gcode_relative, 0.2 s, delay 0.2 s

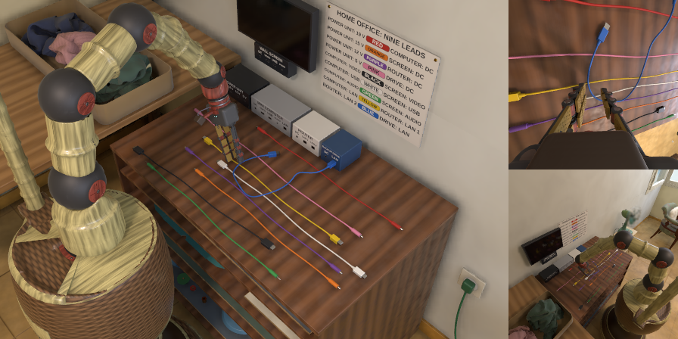R 556 68 753, -1 -33 -95, -1 -95 33, 32. Base. Camera -301 -990 2063, 46 53 -71, 73 -68 -2

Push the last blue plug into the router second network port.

G91 G1 X32.4 Y-12.6 Z-1.8 A4.0 B-0.4 C-7.8 S44.1
